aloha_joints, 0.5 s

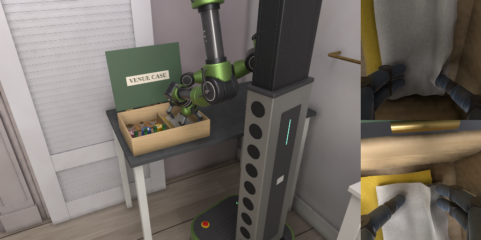R joints -42 6 72 11 -43 134, 453 79 33, 24 -17 -96, -25 -96 11, 44, tips 0 -31 145, 12 30 146, -12 30 146. L joints -5 -23 99 44 -85 74, 281 118 36, 1 -8 -100, -22 -97 7, 44, tips 0 31 145, 12 -30 147, -12 -30 146. Torso joints 788. Base. Camera -668 861 715, 72 -51 -46, -60 -80 -4
[-0.079, -0.397, 1.735, 0.769, -1.484, 1.286, 0.35, 0.000, 0.031, 0.145, 0.012, -0.030, 0.147, -0.012, -0.030, 0.146, -0.731, 0.107, 1.259, 0.198, -0.755, 2.335, 0.35, 0.000, -0.031, 0.145, 0.012, 0.030, 0.146, -0.012, 0.030, 0.146, 0.788, 0.000, 0.000, 0.000]

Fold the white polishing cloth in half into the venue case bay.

[-0.178, -0.397, 1.736, 0.685, -1.401, 1.384, 0.35, 0.000, 0.032, 0.145, 0.012, -0.030, 0.146, -0.012, -0.030, 0.146, -0.703, 0.092, 1.253, 0.292, -0.711, 2.246, 0.35, 0.000, -0.031, 0.145, 0.012, 0.030, 0.146, -0.012, 0.030, 0.146, 0.788, 0.000, 0.000, 0.000]
